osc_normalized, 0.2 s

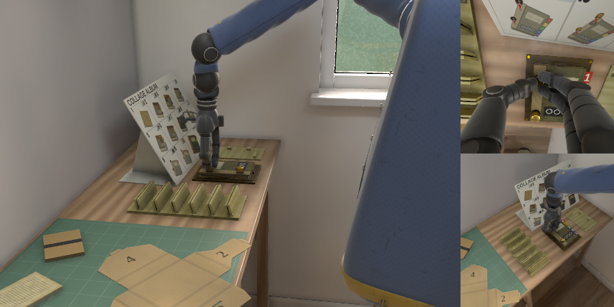R 802 -398 52, 1 -1 -100, 38 -92 1, 0, tips 0 -10 174, 15 10 176, -15 12 178. Base. Camera -86 861 654, 51 -79 -35, -85 -53 -2

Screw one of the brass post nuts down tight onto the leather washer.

[0.009, -0.006, -0.001, -0.001, -0.004, -0.562, 1.00, 0.000, 0.033, -0.020, 0.000, -0.021, -0.015, 0.000, -0.023, -0.010, 0.000, 0.000, 0.000]
